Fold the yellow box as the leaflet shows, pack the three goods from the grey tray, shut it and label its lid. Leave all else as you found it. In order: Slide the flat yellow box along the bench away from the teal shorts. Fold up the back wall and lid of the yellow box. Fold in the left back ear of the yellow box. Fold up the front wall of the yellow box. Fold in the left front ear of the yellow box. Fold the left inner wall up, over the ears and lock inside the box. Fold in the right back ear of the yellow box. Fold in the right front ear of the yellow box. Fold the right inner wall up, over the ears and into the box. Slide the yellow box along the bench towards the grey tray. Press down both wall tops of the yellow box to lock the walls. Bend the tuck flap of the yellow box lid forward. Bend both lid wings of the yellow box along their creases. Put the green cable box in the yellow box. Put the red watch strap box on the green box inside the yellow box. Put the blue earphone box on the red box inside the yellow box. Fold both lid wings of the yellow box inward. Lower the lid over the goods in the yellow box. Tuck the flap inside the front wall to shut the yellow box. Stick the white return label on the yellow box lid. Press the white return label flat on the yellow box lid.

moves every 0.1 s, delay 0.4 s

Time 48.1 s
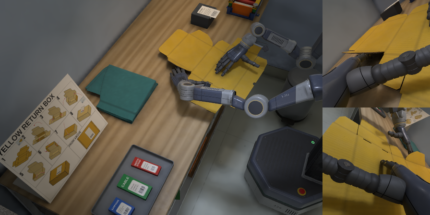C553 R596808548490599495418489444096t622501531i532637604m505654602r484638605l466615594e688790550 L529810521500595532520532407096t622499531i528369608m504346602r483363605l467386595e599757447

Rr499494505 L504500520498501503500
Rr498493505 L508495518500504502500
Rr497493505 L509485512503509503500
Rr497494504 L509475506505514505500
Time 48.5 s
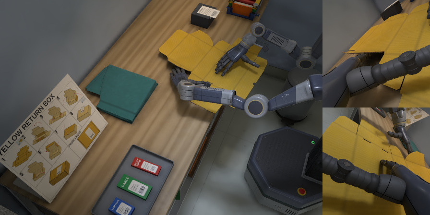C553 R596808548490599495418489444096t622501531i533637604m505654602r485638605l466615594e688790550 L529810522500595532520531407096t622499531i528369608m504346602r483363605l467386595e599757448

L511467500502517504500
L513463495498517502500
Rr499495505 L513460490496517501500e488474497
Rr500496505 L513461485495517500500
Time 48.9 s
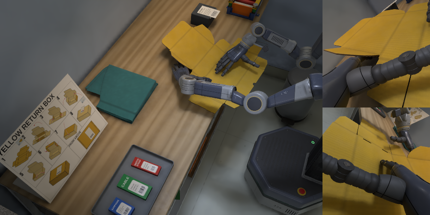C553 R596808548490599495418489444096t622501531i533637604m505654602r484637605l466615594e688790550 L532808529498595532513532406096t622499531i528369608m504346602r483363605l467386595e599756452

Rr501495505 L514465482496516500500
Rr502495505 L516472481497516500500
L516477484497517501500
Rr502495504 L516480488497516501500
